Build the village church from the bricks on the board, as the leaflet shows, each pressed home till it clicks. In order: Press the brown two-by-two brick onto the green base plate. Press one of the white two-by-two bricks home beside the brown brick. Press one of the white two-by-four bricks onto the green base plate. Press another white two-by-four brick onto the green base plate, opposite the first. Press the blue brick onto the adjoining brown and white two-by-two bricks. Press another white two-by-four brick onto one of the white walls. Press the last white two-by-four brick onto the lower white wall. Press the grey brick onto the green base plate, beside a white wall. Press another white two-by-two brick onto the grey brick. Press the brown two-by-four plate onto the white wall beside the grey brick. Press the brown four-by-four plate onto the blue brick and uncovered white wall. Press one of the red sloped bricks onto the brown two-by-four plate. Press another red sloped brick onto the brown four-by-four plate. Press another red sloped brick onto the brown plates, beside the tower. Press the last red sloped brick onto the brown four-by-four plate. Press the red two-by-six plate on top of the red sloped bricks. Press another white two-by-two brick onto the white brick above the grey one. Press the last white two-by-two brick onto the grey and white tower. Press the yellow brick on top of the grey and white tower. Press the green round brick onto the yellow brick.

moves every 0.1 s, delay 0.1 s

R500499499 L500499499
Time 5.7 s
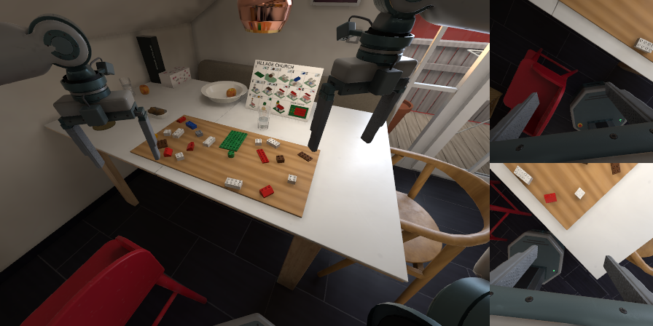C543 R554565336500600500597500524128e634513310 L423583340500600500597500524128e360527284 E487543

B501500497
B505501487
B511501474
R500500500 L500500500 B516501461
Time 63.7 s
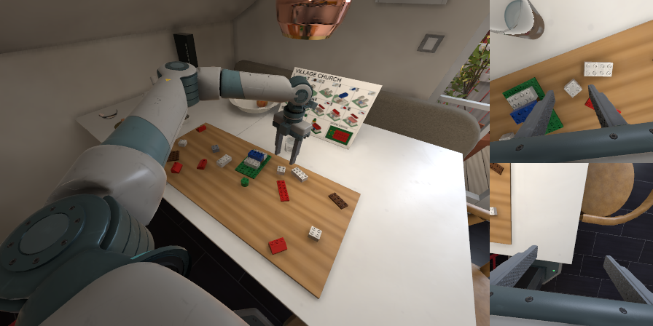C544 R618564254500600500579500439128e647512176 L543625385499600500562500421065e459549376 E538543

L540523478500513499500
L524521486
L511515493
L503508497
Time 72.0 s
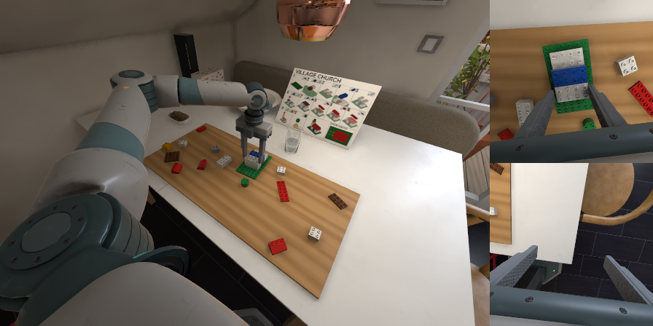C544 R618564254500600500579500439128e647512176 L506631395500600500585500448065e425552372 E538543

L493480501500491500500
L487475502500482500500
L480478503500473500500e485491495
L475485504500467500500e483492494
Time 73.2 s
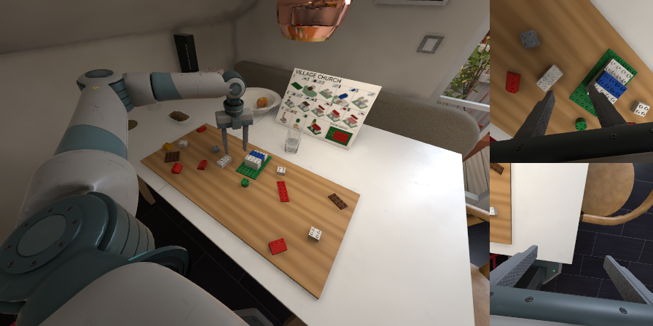C544 R618565254500600500579500439128e647512176 L488623398500600500595500530065e409550366 E538543

L472504504500462500500e481501490
L473510504500463500500
L479519503500471500500
L485527502500480500500
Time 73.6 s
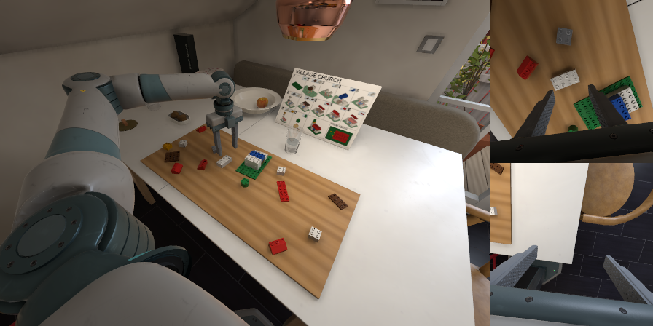C544 R618565254500600500579500439128e647512176 L479624399500600500575500566065e403550363 E538543

L492527500
L496521500
L498512499
hold
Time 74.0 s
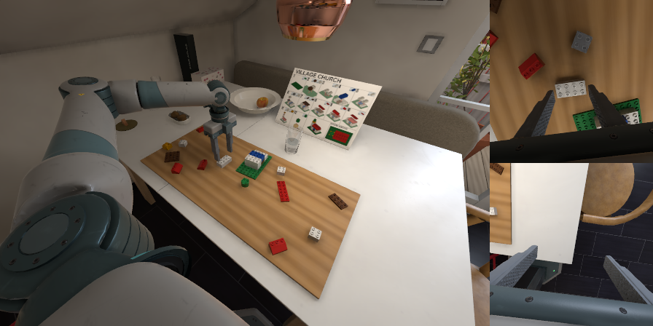C544 R618564254500600500579500439128e647512176 L475633400500600500562500578065e401553361 E538543

hold
hold
hold
L499502499
L499506499
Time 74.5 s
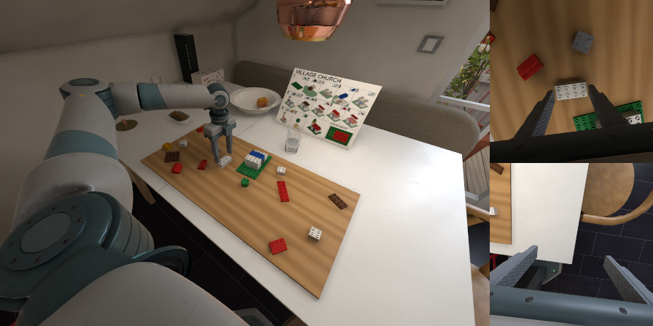C544 R618564254500600500579500439128e647512176 L475634400500600500563500578065e401553361 E538543

L498509499
L499509499
L499506499
hold
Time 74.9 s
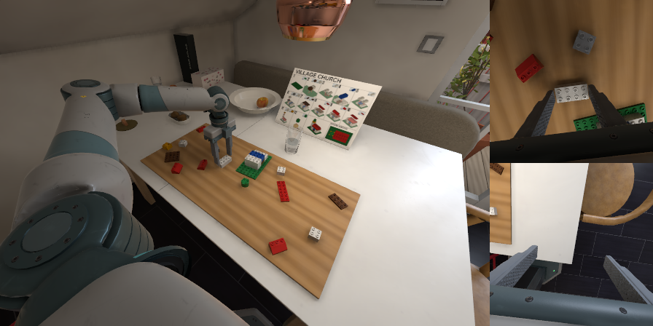C544 R618564254500600500579500439128e647512176 L475636400500600500563500578065e401554361 E538543

hold
hold
L500499499501500500460
L500499499500500500460
L500499499500500500460
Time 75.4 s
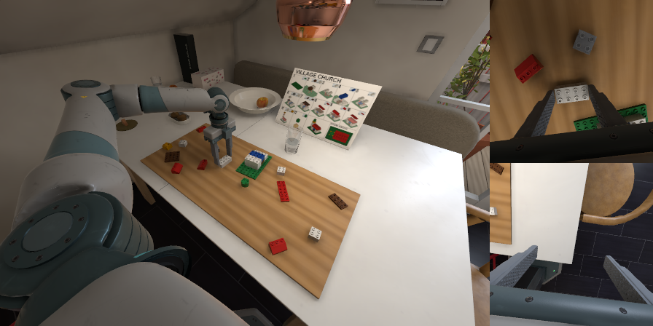C544 R618564254500600500579500439128e647512176 L475637400500600500563500578056e401554361 E538543

L500499499500500500490
L500496499500500500490
L500491499500500500490
L500480499
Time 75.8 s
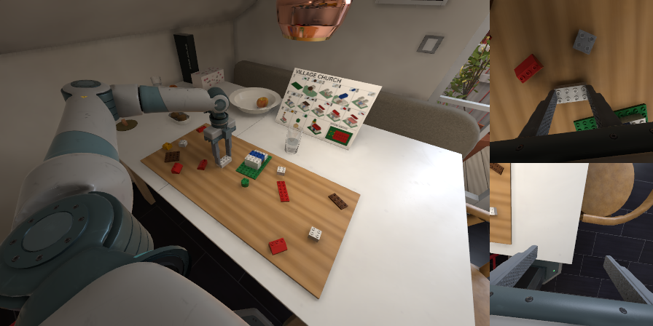C544 R618564254500600500579500439128e647512176 L475636400500600500563500578057e401554361 E538543

L500468499
L502458500501502500500
L506453501500506500500e506486503
L511458502500512501500e511486506
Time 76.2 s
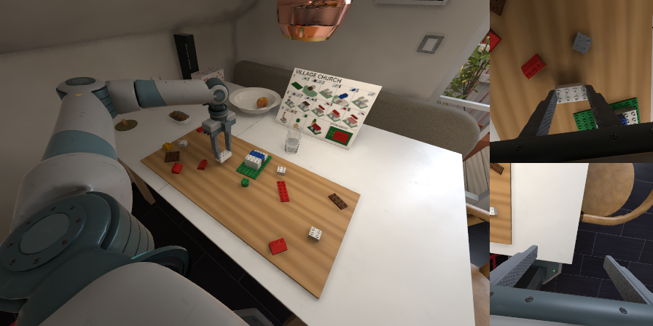C544 R618564254500600500579500439128e647512176 L475626400500600500564500577057e400552361 E538543

L518469503500518501500e519487510
L522482504500522500500e521491511
L524491504500524500500
L524495504500525500500
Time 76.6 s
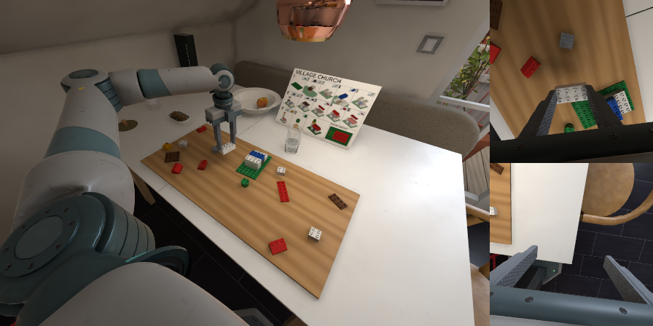C544 R618565254500600500579500439128e647512176 L481618402500600500579500562057e405548364 E538543

L524498504500525500500
L525499504500525500500
L525499505500525500500
L525499505501525499500
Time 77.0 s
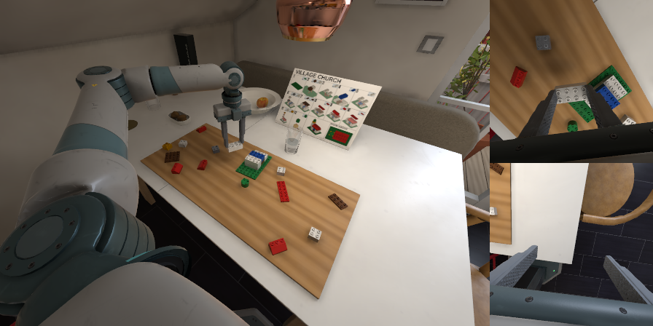C544 R618565254500600500579500439128e647512176 L489618403499600500592501538057e413548367 E538543

L525499505501525499500
L525499504501525499500
L524499504500525500500e526497509
L525499505500526500500e528495509
